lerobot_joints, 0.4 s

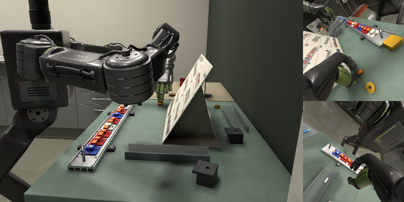R joints 84 52 -72 115 130 -105 -88, 299 -191 153, 2 0 -100, -94 34 -2, 26, tips 15 26 124, 24 67 126, 6 67 125, -10 40 66, -21 39 59. L joints 79 40 -81 64 119 -92 -93, 509 222 47, -1 0 -100, 46 89 0, 26, tips 15 -27 125, 24 -67 125, 6 -68 126, -10 -40 66, -21 -39 59. Torso joints 378. Base. Camera 188 -927 368, 22 94 -28, 97 -23 0
{"right_j1.pos": 84.3, "right_j2.pos": 51.7, "right_j3.pos": -72.1, "right_j4.pos": 115.3, "right_j5.pos": 129.6, "right_j6.pos": -104.9, "right_j7.pos": -87.6, "right_grip.pos": 27, "right_thumb_x.pos": 15.1, "right_thumb_y.pos": 26.2, "right_thumb_z.pos": 124.1, "right_index_x.pos": 23.5, "right_index_y.pos": 67.3, "right_index_z.pos": 125.6, "right_middle_x.pos": 6.5, "right_middle_y.pos": 67.3, "right_middle_z.pos": 125.3, "right_ring_x.pos": -9.8, "right_ring_y.pos": 40.1, "right_ring_z.pos": 65.7, "right_little_x.pos": -21.1, "right_little_y.pos": 39.4, "right_little_z.pos": 59.1, "left_j1.pos": 79.4, "left_j2.pos": 39.6, "left_j3.pos": -80.6, "left_j4.pos": 63.6, "left_j5.pos": 118.6, "left_j6.pos": -91.7, "left_j7.pos": -93.4, "left_grip.pos": 27, "left_thumb_x.pos": 14.7, "left_thumb_y.pos": -26.5, "left_thumb_z.pos": 124.8, "left_index_x.pos": 23.8, "left_index_y.pos": -67.1, "left_index_z.pos": 125.4, "left_middle_x.pos": 6.0, "left_middle_y.pos": -67.7, "left_middle_z.pos": 125.6, "left_ring_x.pos": -10.2, "left_ring_y.pos": -40.3, "left_ring_z.pos": 65.9, "left_little_x.pos": -21.3, "left_little_y.pos": -39.4, "left_little_z.pos": 59.2, "t1.pos": 378.3, "forward.pos": 0.0, "left.pos": 0.0, "turn_left.pos": 0.0}

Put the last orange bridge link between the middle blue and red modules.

{"right_j1.pos": 87.8, "right_j2.pos": 61.9, "right_j3.pos": -77.1, "right_j4.pos": 106.8, "right_j5.pos": 127.4, "right_j6.pos": -113.6, "right_j7.pos": -104.5, "right_grip.pos": 27, "right_thumb_x.pos": 14.8, "right_thumb_y.pos": 26.3, "right_thumb_z.pos": 124.1, "right_index_x.pos": 23.6, "right_index_y.pos": 67.2, "right_index_z.pos": 125.6, "right_middle_x.pos": 6.5, "right_middle_y.pos": 67.4, "right_middle_z.pos": 125.3, "right_ring_x.pos": -9.9, "right_ring_y.pos": 40.2, "right_ring_z.pos": 65.3, "right_little_x.pos": -20.8, "right_little_y.pos": 39.4, "right_little_z.pos": 59.2, "left_j1.pos": 79.0, "left_j2.pos": 39.6, "left_j3.pos": -80.6, "left_j4.pos": 63.8, "left_j5.pos": 118.3, "left_j6.pos": -91.0, "left_j7.pos": -93.8, "left_grip.pos": 26, "left_thumb_x.pos": 14.8, "left_thumb_y.pos": -26.5, "left_thumb_z.pos": 124.8, "left_index_x.pos": 23.7, "left_index_y.pos": -67.4, "left_index_z.pos": 125.3, "left_middle_x.pos": 6.0, "left_middle_y.pos": -67.5, "left_middle_z.pos": 125.5, "left_ring_x.pos": -10.3, "left_ring_y.pos": -40.3, "left_ring_z.pos": 66.1, "left_little_x.pos": -20.9, "left_little_y.pos": -39.5, "left_little_z.pos": 59.2, "t1.pos": 376.7, "forward.pos": 0.1, "left.pos": 0.0, "turn_left.pos": 0.0}
